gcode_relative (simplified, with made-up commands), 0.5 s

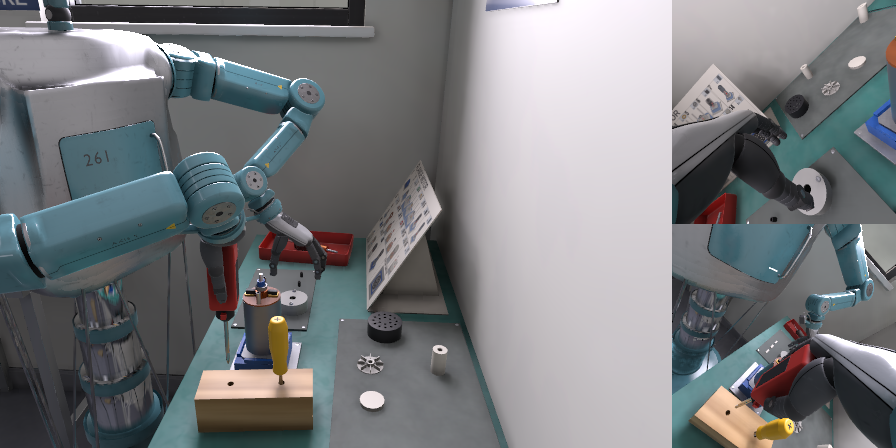R 398 -69 253, -2 5 -100, -49 87 6, 36, tips 15 19 124, 24 70 125, 7 71 125. L 337 243 112, 0 0 -100, -92 -39 0, 85, tips 15 3 125, 24 -97 125, 6 -96 126. Base. Camera 832 -574 619, -40 83 -38, 90 44 1

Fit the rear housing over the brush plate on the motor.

T1 G91 G1 X0.0 Y0.1 Z0.5 A0.0 B0.0 C0.0 S21.3
T2 G91 G1 X-16.9 Y16.6 Z-39.5 A0.0 B0.0 C0.0 S85.2
